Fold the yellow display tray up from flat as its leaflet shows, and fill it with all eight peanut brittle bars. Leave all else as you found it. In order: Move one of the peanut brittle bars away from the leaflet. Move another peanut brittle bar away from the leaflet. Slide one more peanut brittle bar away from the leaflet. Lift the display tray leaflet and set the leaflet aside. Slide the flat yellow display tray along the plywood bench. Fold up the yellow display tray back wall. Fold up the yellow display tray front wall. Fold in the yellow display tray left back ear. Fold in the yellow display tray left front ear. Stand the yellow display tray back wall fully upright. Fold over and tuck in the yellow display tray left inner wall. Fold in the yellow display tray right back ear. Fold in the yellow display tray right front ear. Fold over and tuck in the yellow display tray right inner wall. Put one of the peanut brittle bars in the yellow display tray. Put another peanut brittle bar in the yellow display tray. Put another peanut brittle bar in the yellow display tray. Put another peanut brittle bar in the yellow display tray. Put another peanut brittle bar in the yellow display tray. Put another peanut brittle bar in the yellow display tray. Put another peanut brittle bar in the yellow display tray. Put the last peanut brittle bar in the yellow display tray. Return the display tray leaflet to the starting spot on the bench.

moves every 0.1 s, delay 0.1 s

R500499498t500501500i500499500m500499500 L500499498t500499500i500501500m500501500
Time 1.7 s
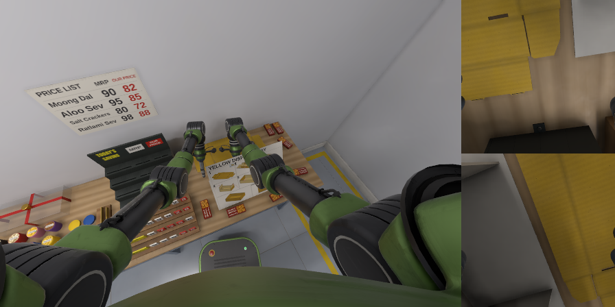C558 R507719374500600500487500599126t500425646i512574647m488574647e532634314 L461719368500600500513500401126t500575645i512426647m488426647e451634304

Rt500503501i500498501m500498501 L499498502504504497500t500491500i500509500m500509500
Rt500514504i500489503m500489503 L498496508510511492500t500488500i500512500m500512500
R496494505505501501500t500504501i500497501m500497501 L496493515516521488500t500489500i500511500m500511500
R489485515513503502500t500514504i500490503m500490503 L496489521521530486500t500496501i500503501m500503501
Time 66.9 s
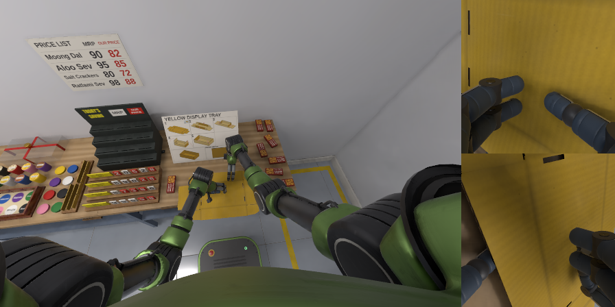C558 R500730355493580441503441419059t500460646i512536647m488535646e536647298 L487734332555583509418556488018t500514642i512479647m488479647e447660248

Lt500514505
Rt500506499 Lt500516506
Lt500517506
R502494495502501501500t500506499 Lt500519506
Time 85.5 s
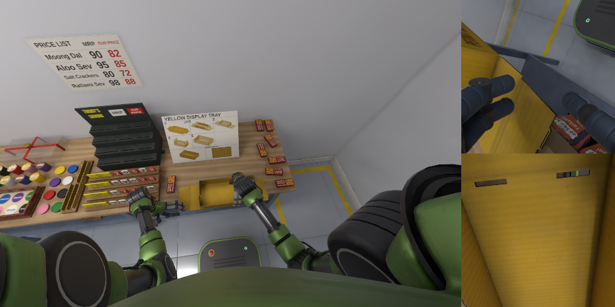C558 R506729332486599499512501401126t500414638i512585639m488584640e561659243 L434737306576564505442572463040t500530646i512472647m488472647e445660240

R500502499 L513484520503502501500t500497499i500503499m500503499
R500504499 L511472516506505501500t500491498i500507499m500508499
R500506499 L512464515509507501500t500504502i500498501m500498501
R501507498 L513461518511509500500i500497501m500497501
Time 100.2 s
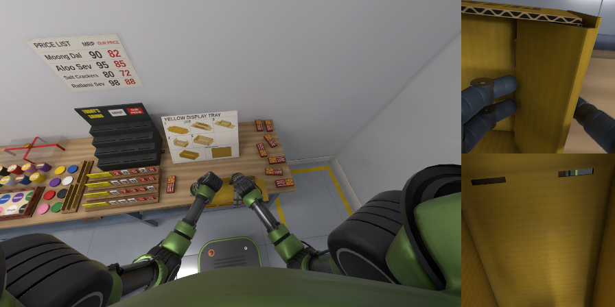C558 R506730332486599498512500401126t500411636i512586639m488585640e560659244 L462733327499599512401500489037t500528646i512473646m488474646e447660245

hold
hold
Rt500501501i500498501m500499501 L498501499t500494500i500500499
Rt500501500i500500501m500500501 L497502499t500493498i500506498m500504499
Rt500499499i500502499m500501499 L496503499500500501500t500483494i500515496m500513497
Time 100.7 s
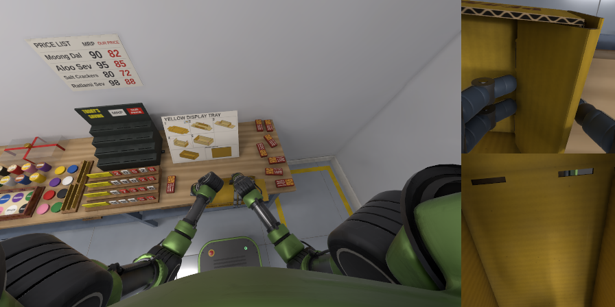C558 R506730332486599498512500401126t500411636i512586639m488586640e561659244 L462733327498599512401499489036t500527646i512473647m488474646e447660245

Rt500499499m500501499 L497503499500500502500t500475489i500523493m500522493
Rt500499499 L499502500500500503500t500475488i500522492m500521492
L500500500t500480491i500518494m500517494
Ri500499500 Lt500485495i500514496m500514496
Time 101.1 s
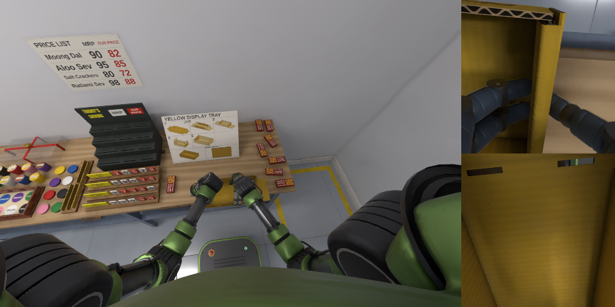C558 R506731332487599498512500401126t500409635i512589637m488588638e561659243 L461734327496599512401498489004t500510640i512488643m488488642e447660245

Rm500499500 L499499499t500486495
Lt500484493i500515494m500515494
Rt500501501 L498500499501500499500t500482492i500516493m500517493
L497500498501500498500i500517493
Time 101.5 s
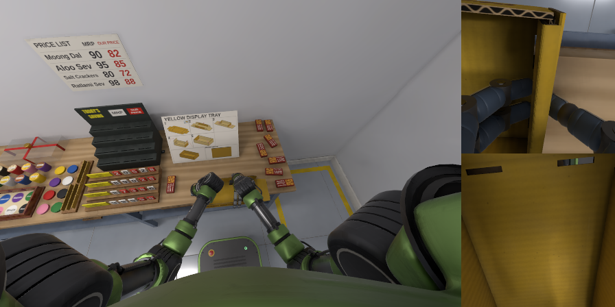C558 R506731332486599498512500401126t500409634i512588637m488587638e561659243 L461734327495599512401497489003t500510641i512489644m488489644e447660245

L497500498501500497500
L497499499500500497500
Rt500501501 L498499499500500496500i500518492m500518491
L498499499500500496500
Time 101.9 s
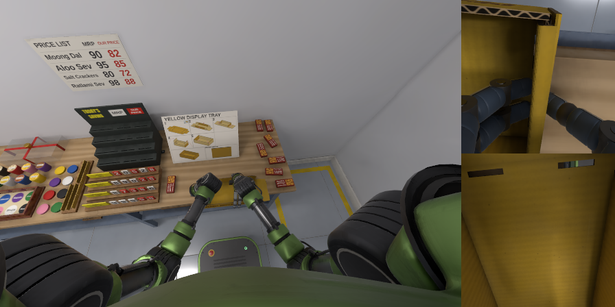C558 R506731332487599498512500401126t500409635i512588637m488587638e561659243 L460734327498599512401500489003t500509642i512488645m488488645e446660244

L497500499501500496500
L497500499501500496500
L497500499501500496500
L498499499
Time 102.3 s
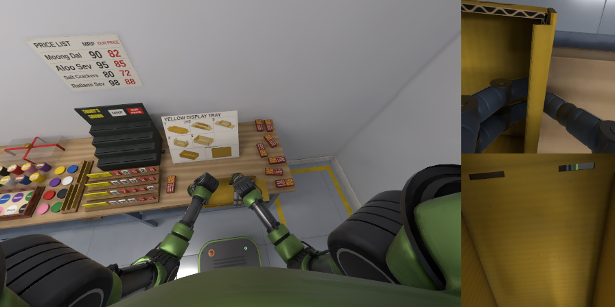C558 R506731332487599498512500401126t500409635i512588637m488587638e561659243 L460734327503599513401504489003t500509642i512489645m488488645e446660242

L498499499500499497500
L498499499
Rm500500501 Lm500519490
Ri500499501 L498500499
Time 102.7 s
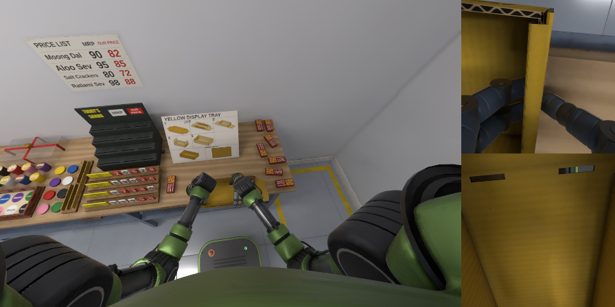C558 R506731332487599498512500401126t500409635i512588637m488587638e561659244 L459734327506599513401508489003t500509642i512489645m488488645e445660241

hold
L499500499500500503500
L500501499500500506500
Rm500498500 L501502499500500509500
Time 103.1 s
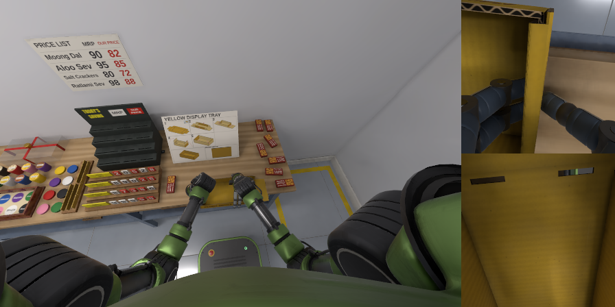C558 R506731332487599498512500401126t500409635i512588637m488588638e561659244 L459734327507599513401508488002t500509642i512489645m488488645e445660241

L501503499499500510500t500484492i500519491m500520490
Rm500498500 L501503499499500510500
L501503499499500508500
Rm500501500
